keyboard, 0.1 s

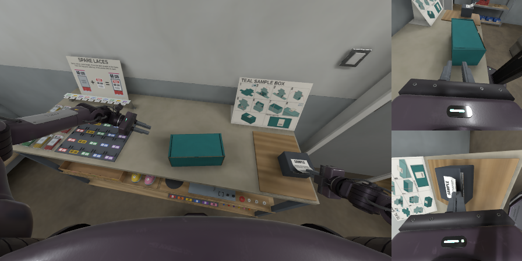R 514 580 211, 7 76 64, -8 64 -76, 0. L -249 531 416, 88 47 -7, -7 0 -100, 24. Base. Head 0 52. Camera 1549, 0 79 61, 100 0 0

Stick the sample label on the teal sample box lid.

R> r7 w3 z3
